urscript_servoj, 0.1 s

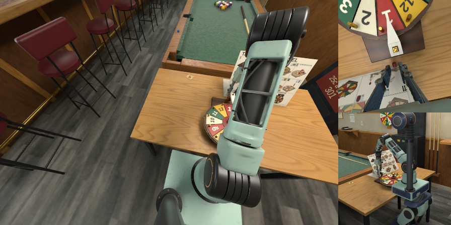R joints 0 49 -23 82 21 54 -29, 591 -146 66, 0 0 -100, -1 100 0, 28. Torso joints 340. Base. Camera -14 151 660, 50 12 -86, 24 -97 0
servoj([-0.0061, 0.8521, -0.4062, 1.4310, 0.3710, 0.9374, -0.5105])
rq_move(203)
set_torso([0.340])
set_base([0.000, 0.000, 0.0000])

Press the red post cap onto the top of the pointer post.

servoj([-0.0060, 0.8507, -0.4060, 1.4323, 0.3715, 0.9355, -0.5110])
